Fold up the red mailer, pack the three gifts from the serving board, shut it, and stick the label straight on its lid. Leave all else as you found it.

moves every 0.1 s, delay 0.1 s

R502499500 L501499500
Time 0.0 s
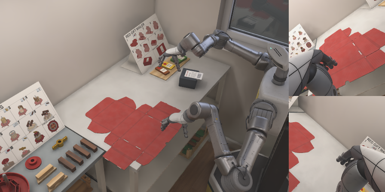C540 R541758623500600500412500547104t509490633i525612635m507613635r489613631e621737674 L545784519500600500588500453104t509510633i525388635m507387635r489387631e605777440

Li499500500m500502500
Li497500500m499521498r499511501
R501499501 Li494500500m498547484r499545493
Li493500500m500558458r500563468
Lm501540454r501552444
Lm502516468r502523451
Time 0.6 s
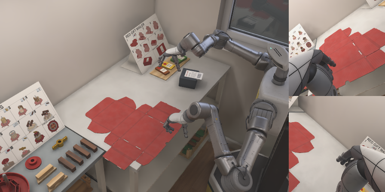C540 R541758624500600500412500547104t509490633i525612635m507613635r489613631e621737674 L545785519500600500588500453075t509510633i517388635m506450597r488453598e605777440

hold
Lm500501493r500500492
Lm500500495
Ri499500500m500498500
Ri497500500m499479498r500489501
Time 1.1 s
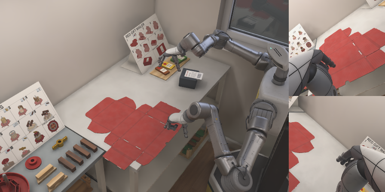C540 R541758624500600500412500547104t509490633i525612635m507613635r489613631e621737674 L545785519500600500588500453073t509510633i517389635m506453581r489457572e605777440

Ri494500500m498453484r499455493
Ri493500499m500442458r499437468
Rm501460454r500448443
Rm502484468r500477450
Rr501495478
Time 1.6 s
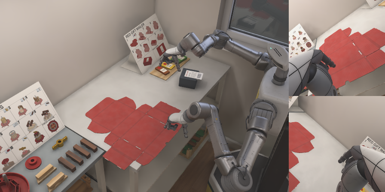C540 R541758624500600500412500547074t509490633i517612634m506549591r488544586e621737674 L545785519500600500588500453073t509510633i517389635m507453580r489457572e605777440

Rm500499493r501500493
hold
hold
R502497500 L502497501
R502494500e499496499 L502493501e500494500
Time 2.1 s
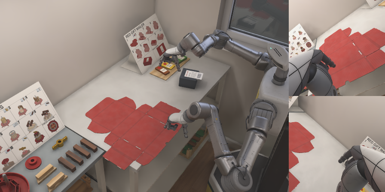C540 R541758624500600500412500547073t509490633i517612634m506547581r489543572e621737674 L545784519500600500588500453073t509510633i517389635m507453580r489457572e605777440

R502489500e499490499 L502488500e500489500
R502484501e499485499 L502484500e500485500
R502479501e499482499 L502480500e499481500
R501475501e499478498 L501475500e499476500
R501472500e499475497 L501471500e498473501
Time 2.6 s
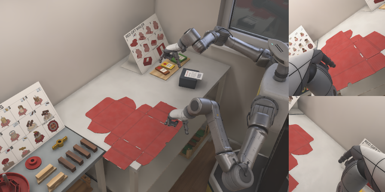C540 R541750624500600500412500547073t509490633i517612634m506547581r489543572e621731674 L545777519500600500588500453073t509510633i517389635m507453580r489457572e605771440

R502473500e499476497 L501472501e498475501
R502475500e499478498 L501475501e499477500
R502478501e499480499 L502478500e500478500
R501478501e499479499 L502478500e500478500
R502477500e499478499 L502477500e500478500
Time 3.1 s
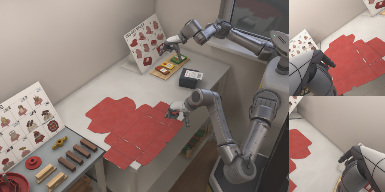C540 R541736624500600500412500547073t509490633i517612634m506547581r489543572e621716674 L545763519500600500588500453073t509510633i517389635m507453580r489457572e605756440

R502476500e499477498 L501476501e499477500
R502478500e499480498 L501477501e499478500
R501479501e499481498 L502479500e499479500
R501481501e499483499 L502481500e500482500
R502481500e499482499 L502481500e500482500
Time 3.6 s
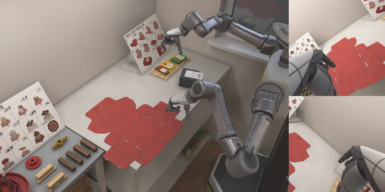C540 R541725624500600500412500547073t509490633i517612634m506547581r489543572e621705674 L545752519500600500588500453073t509510633i517389635m507453580r489457572e605746440

R502480500e499482499 L501480501e500480500
R502478500e499481499 L501478501e499479500
R502478501e499479499 L502477500e499478500
R502477501e499479499 L502477500e500478500
R502476500e499478498 L502476500e500477500
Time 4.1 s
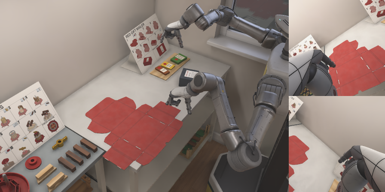C540 R541714624500600500412500547073t509490633i517612634m506547581r489543572e621695674 L545741519500600500588500453073t509510633i517389635m507453580r489457572e605735440

R502478500e499479498 L502477501e499478500
R502480500e499481498 L502479500e499480500
R502481501e499483499 L501481500e500481500
R501479501e498481499 L501480500e500480500
R502478501e499480499 L502478501e500479500
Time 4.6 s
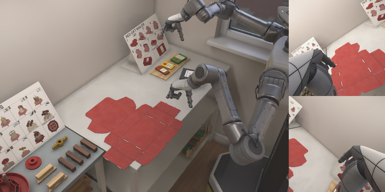C540 R541705624500600500412500547073t509490633i517612634m506547581r489543572e621686674 L545732519500600500588500453073t509510633i517389635m507453580r489457572e605726440

R502479500e499480499 L502479501e500479500
R502483500e499482500 L502482500e501481500
R502488500e499487500 L502487500e501487500
R502493501 Le500494500
hold
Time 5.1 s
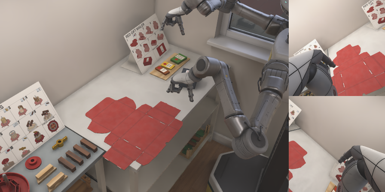C540 R541697623500600500412500547073t509490633i517612634m506547581r489543572e621676674 L545724519500600500588500453073t509510633i517389635m507453580r489457572e605717439

L501498500
hold
hold
L502498501
R502499500
hold
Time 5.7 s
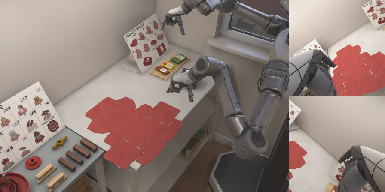C540 R541697624500600500412500547073t509490633i517612634m506547581r489543572e621676674 L545723519500600500588500453073t509510633i517389635m507453580r489457572e605716440

hold
B500502500
B501507499
B501514498
B501522497
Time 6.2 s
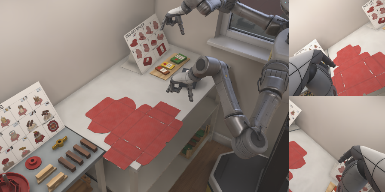C540 R540696622500600500412500547073t509490633i517612634m506547581r489543572e620676672 L544723518500600500588500452073t509510633i517389635m507453580r489457572e603717437

B502528496
B503534496
B503540495
B503546494
B504550493
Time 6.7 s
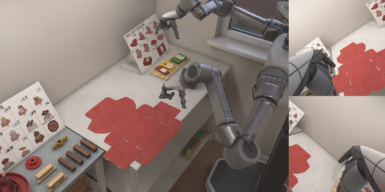C540 R531697610500600500413500549073t509490633i517612634m506547581r489543572e614676661 L534723506500600500587500451073t509510633i517389635m507453580r489457572e595717427

B504554493
B504558493
B505562492
B505564492
B505565492
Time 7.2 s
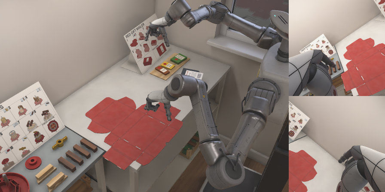C540 R515697587500600500414500551073t509490633i517612634m506547581r489543572e597676634 L514723483500600500586500449073t509510633i517389635m507453580r489457572e571716400

B505566491
B506566491
B505565492
B505564492
B504561492
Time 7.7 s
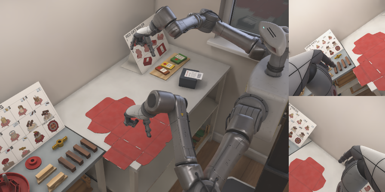C540 R497697564500600500416500554073t509490633i517612634m506547581r489543572e581676608 L493723460500600500584500446073t509510633i517389635m507453580r489457572e547716376

B504558492
B504554493
B504550493
B504546494
B503541495
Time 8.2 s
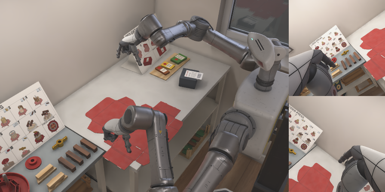C540 R482697546500600500417500556073t509490633i517612634m506547581r489543572e567676588 L475723442500600500583500444073t509510633i517389635m507453580r489457572e527716356

B503534496
B502528496
B502521497
B501515498
B500507499
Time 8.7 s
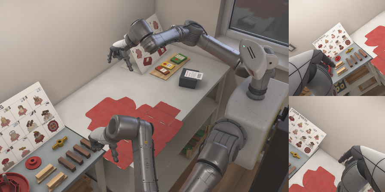C540 R474697537500600500418500557073t509490633i517612634m506547581r489543572e560676579 L466723433500600500582500443073t509510633i517389635m507453580r489457572e517716347

hold
hold
hold
hold
hold
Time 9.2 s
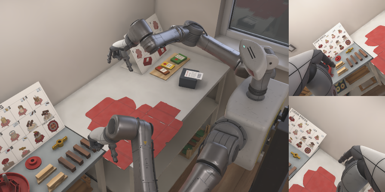C540 R474697537500600500418500557073t509490633i517612634m506547581r489543572e560676578 L466723433500600500582500443073t509510633i517389635m507453580r489457572e517716347

hold
hold
hold
hold
hold
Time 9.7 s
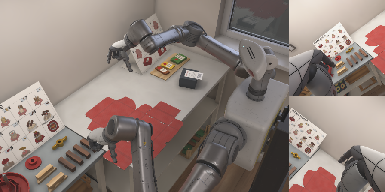C540 R474697537500600500418500557073t509490633i517612634m506547581r489543572e560676578 L466723433500600500582500443073t509510633i517389635m507453580r489457572e517716347

hold
hold
hold
R502499500
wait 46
R513518512 L501512514
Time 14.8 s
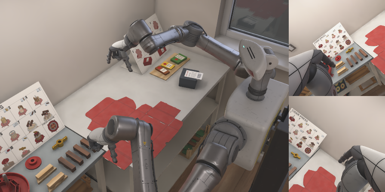C540 R474697537500600500418500557073t509490633i517612634m506547581r489543572e560676578 L466723433500600500582500443073t509510633i517389635m507453580r489457572e517716347

R524536525499500499500 L501526529499500499500
R530547533 L501532539
R531547533498500498500 L502532539499500499500
R530546530 L502532537
R529545528499501498500e530529528 L501532535500501499500e475508524
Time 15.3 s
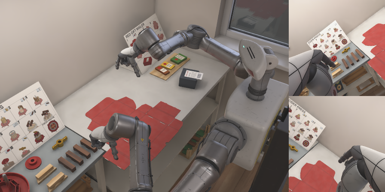C540 R486716550502600498418502557073t509490633i517612634m506547581r489543572e572692595 L466737448503600498582497443073t509510633i517389635m507453580r489457572e509708352

R529545528499501498500e531527526 L500532535500501499500e471528531
R529545530499500498500 L501533536500500499500
R530546531499500498500 L501532537499500499500
R530545531499500498500 L502531537
R530545530499500498500 L502532537499501500500
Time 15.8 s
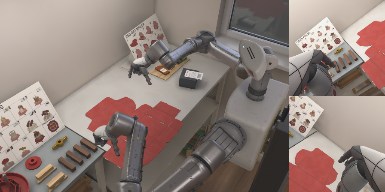C540 R498738564504600497418505558073t509490633i517612634m506547581r489543572e586704606 L465753465505600497582494443073t509510633i517389635m507453580r489457572e497721365

R529545529499500498500 L501532536499500499500
R529545529e539522513 L500532536
R529546530498501499500e540520511 L501532536500500499500
R530546530498501499500 L501532536
R530546530499500499500 L501532535499500500500
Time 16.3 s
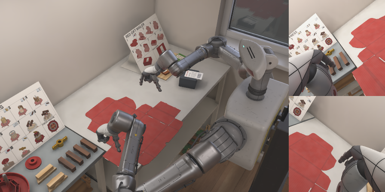C540 R514764581507600495419509558073t509490633i517612634m506547581r489543572e611719615 L465772486508600495581491442073t509510633i517389635m507453580r489457572e490742389

R529546530499500499500 L501532535499500499500
R528545529499500498500 L500532535
R526544526 L500533532500501500500
R523542521e524513499 L501533526500501500500
R517539512500501500500 L502533514500500500500
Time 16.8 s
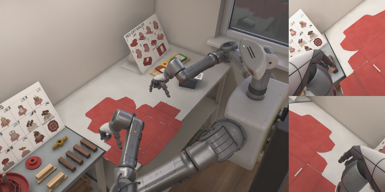C540 R527786595509599493419512557073t509490633i517612634m506547581r489543572e626726617 L464788502509599493581488442073t509510633i517389635m507453580r489457572e490752403

R509533503 L503531504
R504521498 L502520498
R501507498500500500500
hold
hold
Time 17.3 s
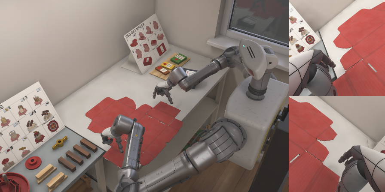C540 R531800598510599493419512558073t509490633i517612634m506547581r489543572e631732615 L465800506510599493581488442073t509510633i517389635m507453580r489457572e493758407

hold
hold
hold
R501497499 L501498498
hold
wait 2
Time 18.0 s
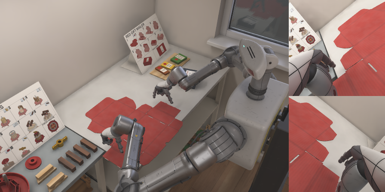C540 R531800598510599493419512558073t509490633i517612634m506547581r489543572e631732616 L465800506509599493581488442073t509510633i517389635m507453580r489457572e493758406

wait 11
R501510499 L501510499
R502521499 L502521499
R502524498 L502524499
R502519498 L502519499
R502514498 L502514498
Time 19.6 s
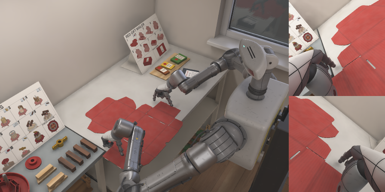C540 R532807598510599493419512558073t509490633i517612634m506547581r489543572e631737614 L465807506510599493581488442073t509510633i517389635m507453580r489457572e495762406

R504511498 L504511498
R510510496 L510509495
R518509495i500498501 L518508493
R530507494i500493503e521495502 L529506492e506506493
R541505493i499488504 L540505491i501507503e508508493
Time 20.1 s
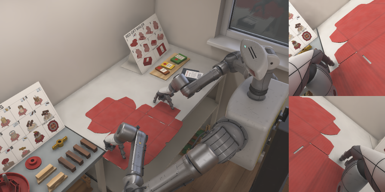C540 R534810596507600494419509558078t509490633i517621631m506547581r489543572e635739613 L469810504507600495581491442077t509510633i515382632m507453580r489457572e498764404

R546504492i499485505 L546505491i502509504e510510495
R546504493498500497500i499484505 L547505492i503510504
R541505494i499484505 L541505494i503511504
R535506496i500484505 L534505495i503512505
R522506497i500483505 L521505497i503514505
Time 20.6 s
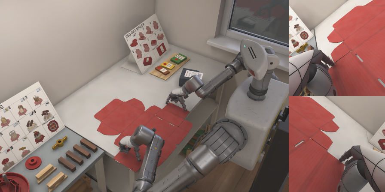C540 R554810594507600495419508557076t509490633i516618632m506547581r489543572e652735614 L489810501507600495581492442077t509510633i515382632m507453580r489457572e504769401

R511506498i500483505 L510505498i503515505
Ri500482505 Li503513504
Ri500481505 Li503512504
hold
Li503510503
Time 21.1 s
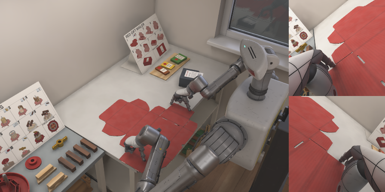C540 R559810593506600495419508558075t509490633i516615633m506547581r489543572e657733613 L493809501507600495581492442074t509510633i516388634m507453580r489457572e505771401

Le514515505
Le531531509
L503507499e541538514
Ri501483504 Le544536518
Le546533522
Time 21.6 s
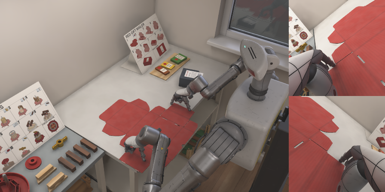C540 R559810593506600495419508558075t509490633i516615633m506547581r489543572e657733613 L493809501507600495581492442074t509510633i516387634m507453580r489457572e520784405

Le546530525
Li504512504e546527529
Le537519526
hold
L503507499
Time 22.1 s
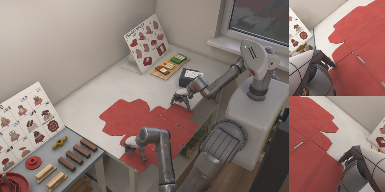C540 R559809593506600495419508558074t509490633i516613634m506547581r489543572e657733613 L493809501507600496581492442074t509510633i516387634m507453580r489457572e539795416

hold
Li503512504
hold
Li503513504
Re499507498
Re505521492
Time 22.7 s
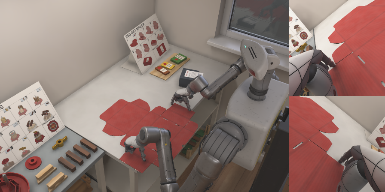C540 R559809593506600495419508558073t509490633i516611634m506547581r489543572e657734613 L493809501506600495581492442073t509510633i516389634m507453580r489457572e539795416

Re508531486 Li503511503
Re508535483
Re507537481
Ri501487503e505539478 L503507498
Re503536478 Li503508502
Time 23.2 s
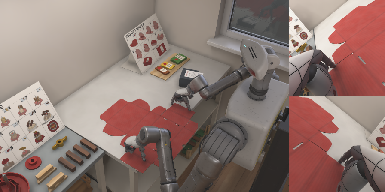C540 R559809594506600495419508558073t509490633i516611634m506547581r489543572e663751604 L493809501506600495581492442072t509510633i517391635m507453580r489457572e539795416

Li503507502
Li503506501
Li502505501
Ri501486503 Li502504501
Li502502500
Li502501500
Li502500500
Li502499499
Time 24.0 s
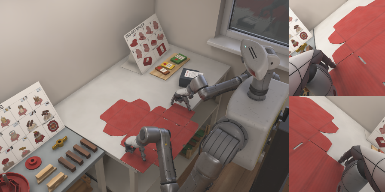C540 R559809593506600495419508558073t509490633i516612634m506547581r489543572e664756601 L494809501506600495581492442073t509510633i517390635m507453580r489457572e539795416

Li502498499
hold
Li501497499
Li501496498
hold
Li502496498
Li502495498
Li502495498
hold
Li502494497
hold
hold
Li502493497
Li502493497
hold
Li502493497
Li502493497
Li502493497
Li502493497
Li502493497
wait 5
Li502495498
hold
hold
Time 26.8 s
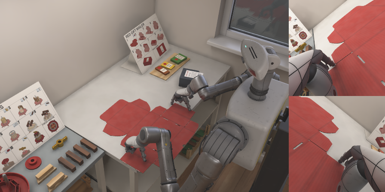C540 R559809593506600495419508558073t509490633i516612634m506547581r489543572e664756601 L494810501507600495581491442075t509510633i516385633m507453580r489457572e539795416

Li502496498
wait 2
Li502496498
Li502496498
R501503499t500504501i500487504 L500502499i502496498
R493486500t501507501i500488502 L498489500i502497498
R482470502497499496500t502510500i500486501 L498476503497500498500
R472465506498500496500t502510500i500504499 L506475507497506504500i500499499
R467473508498501496500t502510500 L517484511496512510500i498501500
R463482509497502496500t502509497 L527495514495518515500i498501500
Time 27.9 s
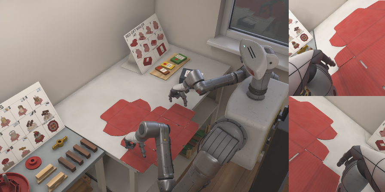C540 R553801595510599492419513557056t510501634i516600636m506547581r489543572e655753605 L494803503506599492579490440074t509510633i518387634m507453580r489457572e535794420

R461488510496503496500t502510494 L532501516495521518500
R459491512496503496500t503510490 L534504517495523519500
R459492512497503496500t503510491 L534505517495523518500i500497499
R459492512497503496500t501507496i500498500 L534506516495522518500
R460492512497503496500t499507502i500485502m500500498r500501498 L534506516494522518500
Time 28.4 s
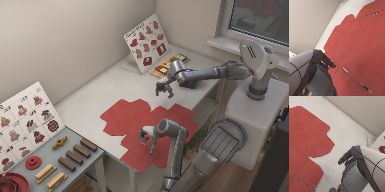C540 R532794600517597485423523560043t514517624i516608635m506547581r489543572e631751607 L508802512470595486553504416072t509510633i516391635m507453580r489457572e533793419

R460492512497503496500t499496503i500499500m501500500r500500499 L534506516494523519500
R460492511498503496500t500497498i500500499 L532506515495522518500e488495505
R460492510498503496500t500499496i500500499m500500501 L529508513496520516500
R460493509497503497500t500500497i500493499 L524509511496517513500
R462496506497504497500t500500499i500490497 L515510506497511508500
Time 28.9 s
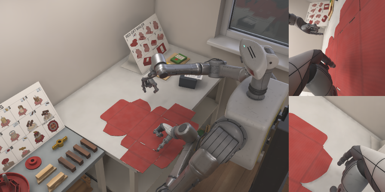C540 R511790606525594478429533562039t514519623i516601636m507547580r489543571e606746604 L523805521437578495516506401073t509510633i516390635m507453580r489457572e529792421

R464498504497504497500i500490494 L506511502
R465499502498503497500i500490491 L501512500501501500500
R468502502498503498500i500491491 L501511499501500500500
R479510502499502499500i500496495 L501508498503500503500
R489519503i500496498 L501504498504500506500
